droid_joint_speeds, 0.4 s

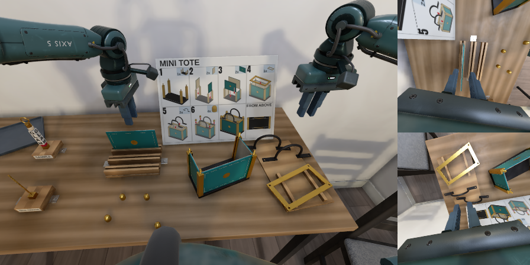R joints 99 64 -90 97 -86 98 -144, 463 -353 222, 0 -1 -100, 5 100 -1, 17. L joints 110 14 -125 65 -58 73 115, 574 117 171, 0 0 -100, -97 25 0, 26. Torso joints 390. Base. Head -9 43. Camera 111 -13 523, 72 -11 -69, -15 -99 0

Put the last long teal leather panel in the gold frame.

[0.00, 0.00, 0.00, 0.00, 0.00, 0.01, 0.00, 0.84, -0.12, 0.03, -0.02, -0.06, -0.07, -0.08, 0.27, 0.77, -0.002, 0.000, 0.000, 0.000, 0.00, 0.00]
